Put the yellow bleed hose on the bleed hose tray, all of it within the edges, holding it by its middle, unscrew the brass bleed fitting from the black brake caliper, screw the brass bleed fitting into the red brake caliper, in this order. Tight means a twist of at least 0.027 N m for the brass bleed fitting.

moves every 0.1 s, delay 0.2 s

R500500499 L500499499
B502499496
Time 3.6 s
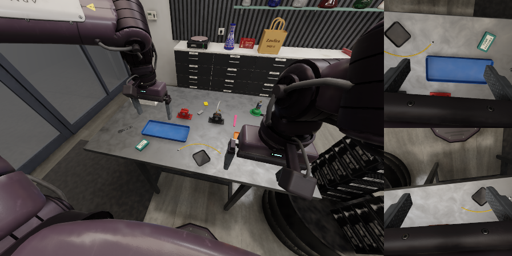C548 R538577281500600500403500524110e599492231 L467583338500600500403500524110e413503286 E514547

B506497484
B511495469
R504500500 B516493455
R504500500 L504500500 B520490443
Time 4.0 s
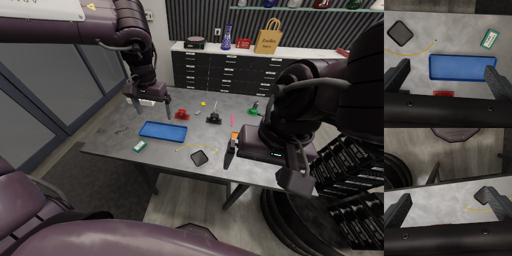C548 R539577282500600500403500524110e600492232 L468583339501600500403501524110e415503287 E514547

B523488435
B524487432
B524488432
B523488435
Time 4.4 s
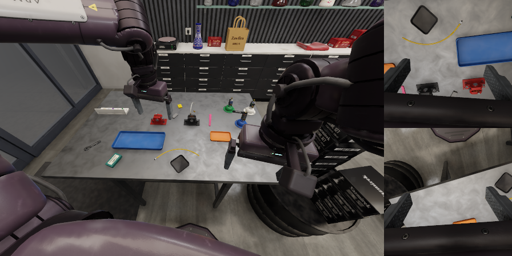C548 R539577281500600500403500524110e599492230 L468583338500600500403500524110e414502286 E514547

B520490443
B516492454
B511495468
B506497483
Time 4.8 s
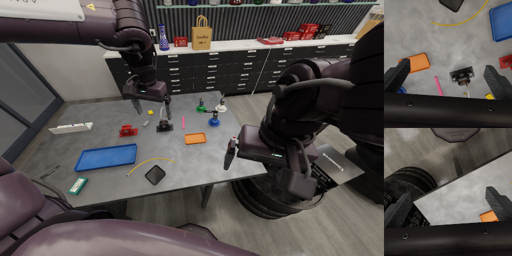C548 R538577281500600500403500524110e598492230 L467583338500600500403500524110e413502285 E514547

hold
hold
hold
hold
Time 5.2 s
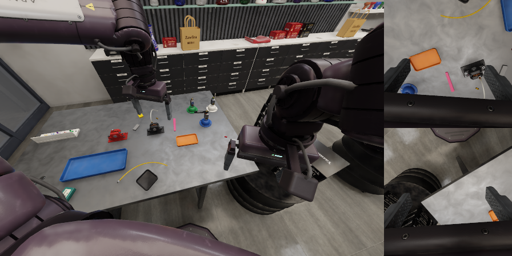C548 R538577281500600500403500524110e598492230 L467583338500600500403500524110e413502286 E514547

hold
hold
hold
hold
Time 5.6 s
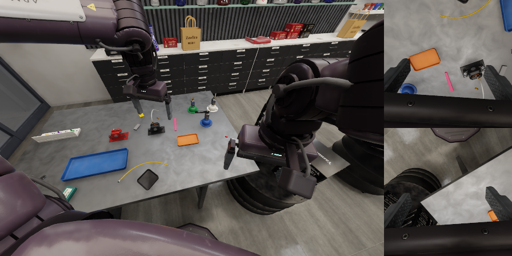C548 R538577281500600500403500524110e598492231 L467583338500600500403500524110e413502286 E514547

hold
hold
L498508495500504500484
L494518491500508500467
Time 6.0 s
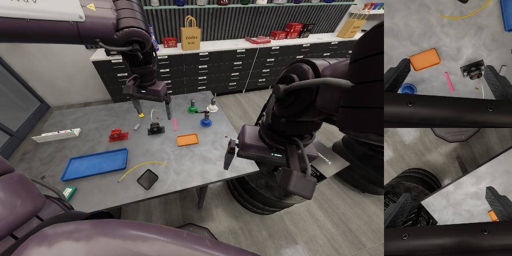C548 R538577281500600500403500524110e599492231 L467583338500600500403500524110e414503286 E514547

L490527488500512500500
L487534484500516500460
L485540481500519500460
L484544479501520500460
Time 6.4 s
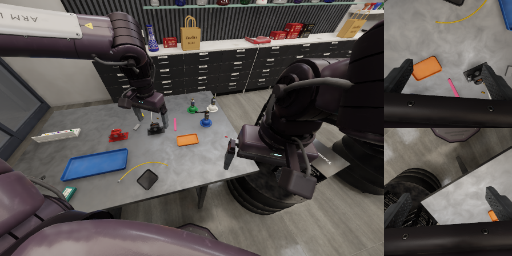C548 R538577281500600500403500524110e599492231 L463595333500600499409500541087e408507286 E514547

L484545479501521500471
L485544480500521500500
L486539481500518500500
L488533483500515500500
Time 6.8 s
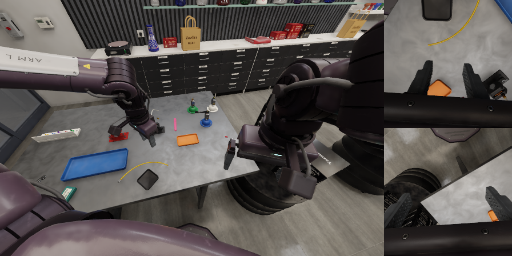C548 R538577281500600500403500524110e599492231 L456615325500600500426500568044e400515286 E514547

L491524488500511500500
L494516492500508500500
L498508495
hold
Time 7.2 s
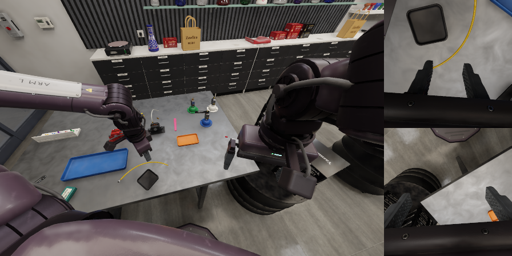C548 R539577281500600500403500524110e599492231 L452627320500600500440500580044e397520286 E514547

L501499499501500500500
hold
hold
hold
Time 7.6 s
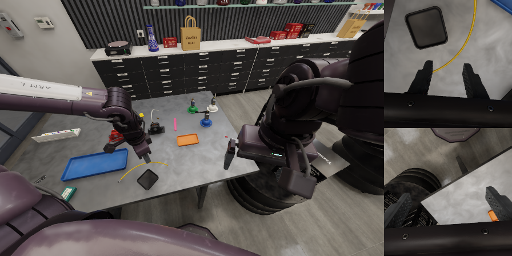C548 R538577281500600500403500524110e599492231 L452628319500600500441500581044e397520286 E514547

L500499499
L500498498
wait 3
L495504502500503500485
L490511506500507500471
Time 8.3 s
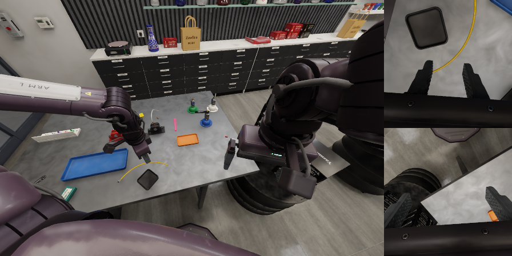C548 R538577281500600500403500524110e599492231 L452627319500600500441500581044e396520286 E514547

L486519508500511500500
L484524509500514500500
L486527508500515501500
L490527505500514501500
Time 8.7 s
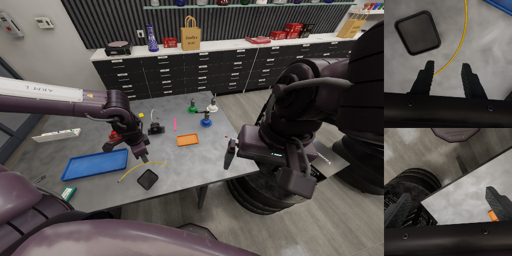C548 R538577281500600500403500524110e599492231 L447634322500600500452500588025e396523287 E514547

L495521502500511500500
L498514501501507500500
L500507499501503500500
hold
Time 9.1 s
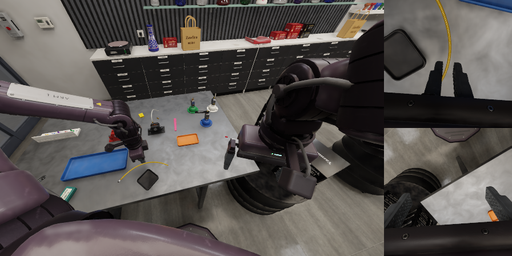C548 R539577281500600500403500524110e599492231 L443644325500600499468501595015e398526291 E514547

L500499499
hold
L501500499
L501505499
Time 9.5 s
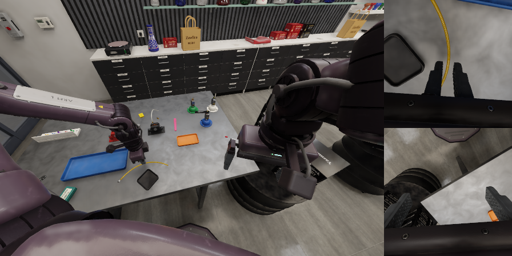C548 R538577281500600500403500524110e599492231 L443646325500600500471500596015e398526292 E514547

L500511499
L500512499
L501511499
L501509499
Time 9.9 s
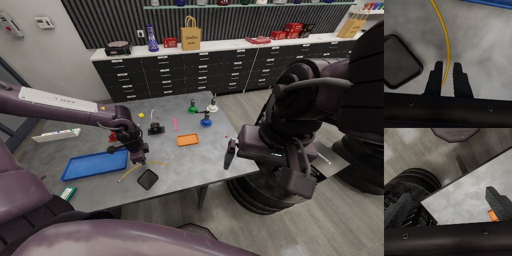C548 R538577281500600500403500524110e599492231 L443649325500600500471500596015e399528293 E514547

L501507499
L501504498
L500503498500500500485
hold
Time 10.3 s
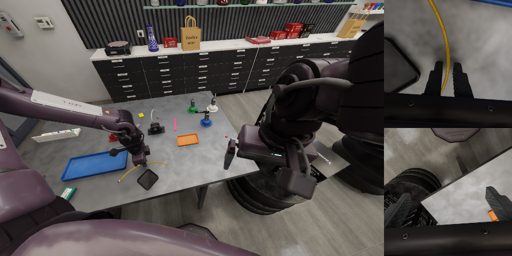C548 R538577281500600500403500524110e599492231 L443653325500600500471500596015e400530296 E514547

hold
hold
hold
L501499501501500500504
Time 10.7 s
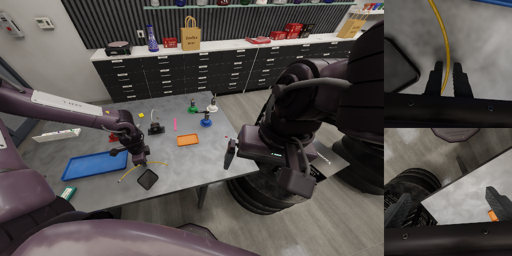C548 R538577281500600500403500524110e599492231 L443653325500600500471500596015e400530296 E514547

hold
L501500500500500500500
L500499498
hold
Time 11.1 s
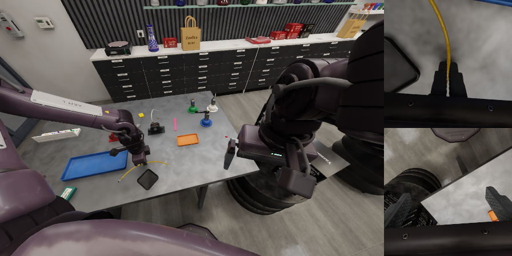C548 R539577281500600500403500524110e599492231 L443653325500600500471500596003e400529296 E514547

hold
hold
L501499499500500500494
hold
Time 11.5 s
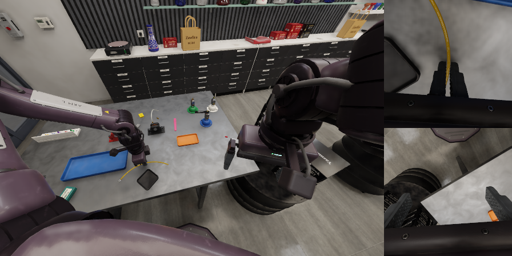C548 R538577281500600500403500524110e599492231 L443653325500600500471500596006e400529295 E514547

hold
hold
hold
hold
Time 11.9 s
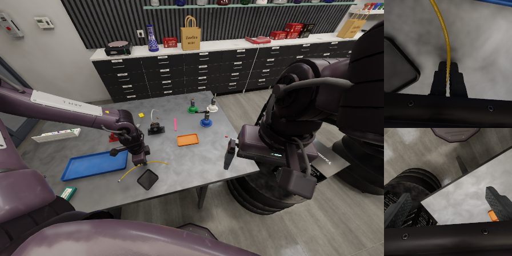C548 R538577281500600500403500524110e599492231 L443653325500600500471500596003e400529296 E514547

hold
hold
L500488499
L500475499
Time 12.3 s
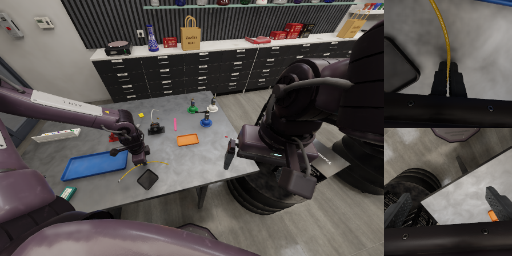C548 R538577281500600500403500524110e599492231 L443653325500600500471500596003e400529296 E514547

L501463498
L501454498
L500449499
L499448499
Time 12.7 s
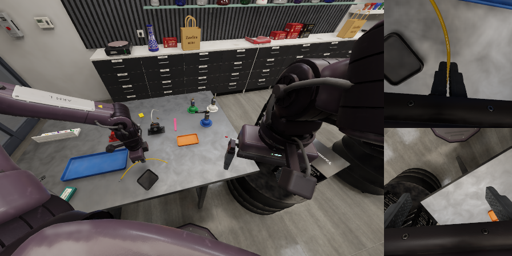C548 R538577281500600500403500524110e599492231 L443643325500600500471500596003e397526290 E514547

L491449499
L481454499500501501500
L466470498e487496470
L453485497500502500500e489496468
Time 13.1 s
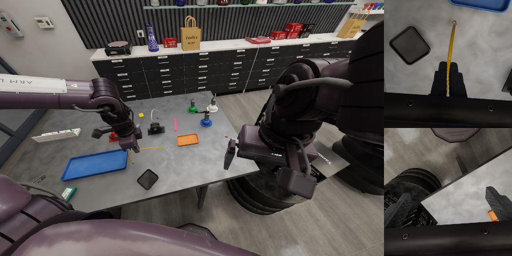C548 R538577281500600500403500524110e599492231 L440618325500600500471500596003e390519275 E514547

L448495497e489500470
L447500497500501501500e492501475
L447502497500501501500e496498480
L447502498500502501500e500494483
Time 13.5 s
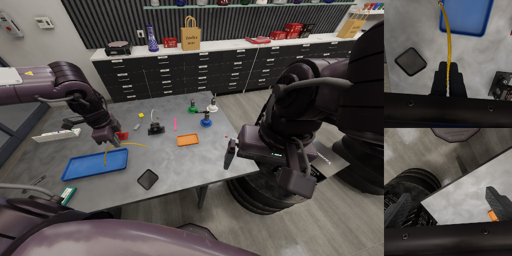C548 R539577281500600500403500524110e599492231 L420612325501600500473500596003e385519261 E514547

L448501498
L449501497500501501500
L451501497500502501500
L455501497
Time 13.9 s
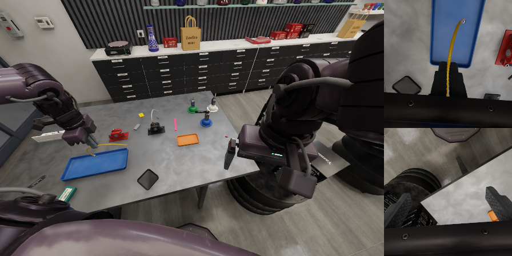C548 R539577281500600500403500524110e599492231 L396613324500600500475500597003e386516254 E514547

L466500498
L477500498
L489499499
L498499499501501500500
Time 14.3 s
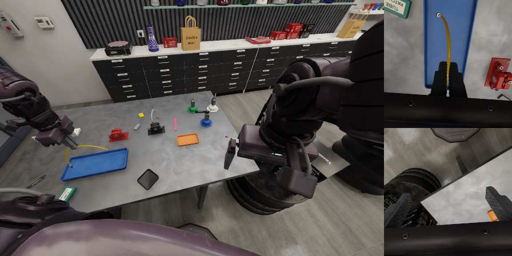C548 R539577281500600500403500524110e599492231 L380614323500600500477500597003e386516254 E514547

hold
hold
hold
hold
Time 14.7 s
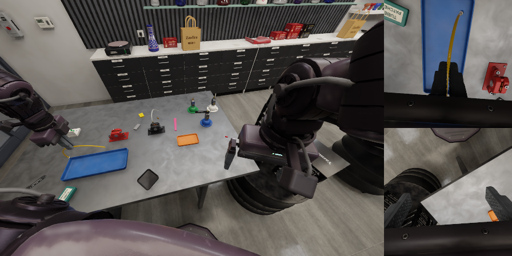C548 R539577281500600500403500524110e599492231 L377614323500600500478500598003e386515253 E514547

hold
hold
hold
hold
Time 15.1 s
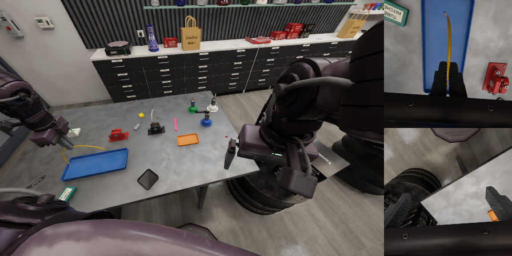C548 R539577281500600500403500524110e599492231 L377614323500600500478500598003e386516253 E514547

hold
hold
hold
hold
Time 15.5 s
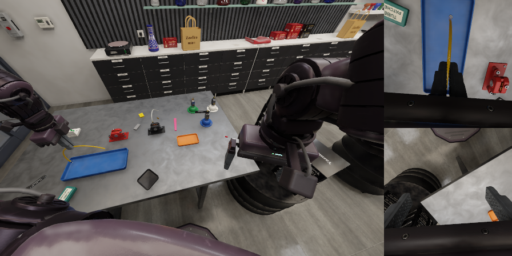C548 R539577281500600500403500524110e599492231 L377614323500600500478500598003e386516253 E514547

hold
hold
L500506498
L500515498
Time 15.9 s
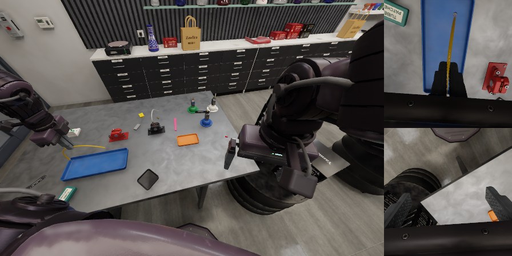C548 R539577281500600500403500524110e599492231 L377614323500600500478500598003e386516253 E514547

L501523497500499500500
L503528498
L510527499
L517523501
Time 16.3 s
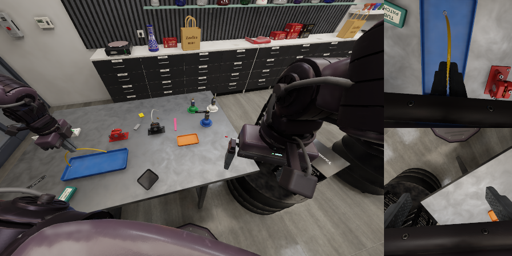C548 R539577281500600500403500524110e599492231 L377622323500600500477500597003e384520256 E514547

L520522500
L519523499
L515524496500500500500
L510526492
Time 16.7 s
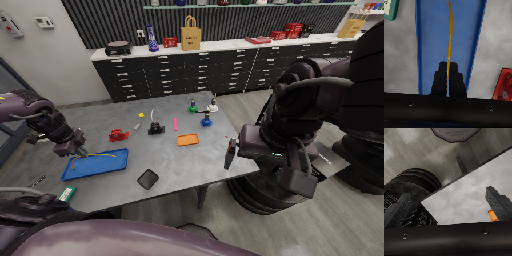C548 R539577281500600500403500524110e599492231 L384634323500600500477500597003e381526259 E514547

L505527489
L502525489
L501519492
L501513495
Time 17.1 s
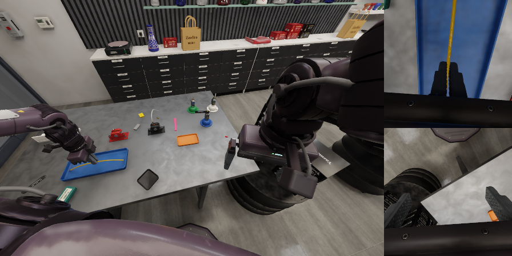C548 R539577281500600500403500524110e599492231 L387644321500600500477500597003e380530260 E514547

L501507497
hold
hold
hold
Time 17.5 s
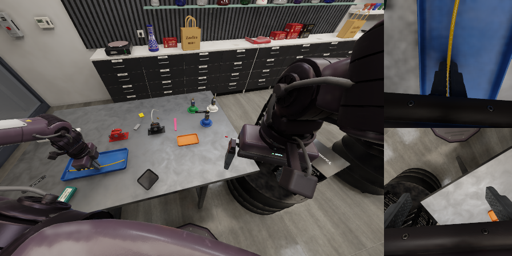C548 R539577281500600500403500524110e599492231 L387651319500600500477500597003e380533262 E514547

L500499499500500500514
hold
L501499499
hold
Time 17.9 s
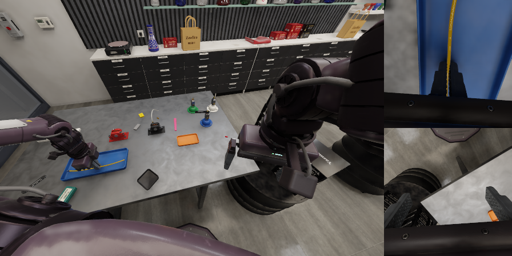C548 R539577281500600500403500524110e599492231 L387651319500600500477500597003e380534262 E514547

hold
hold
L500494499
L500485499
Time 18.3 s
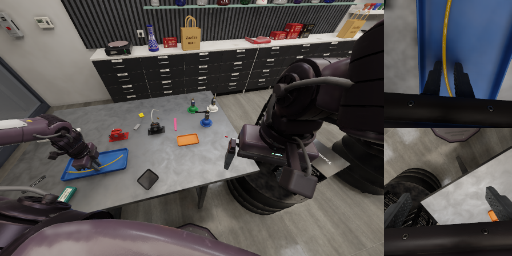C548 R539577281500600500403500524110e599492231 L387651319500600500477500597017e379534262 E514547

L501474499
L501465499
L501458499e508474490
L501455498
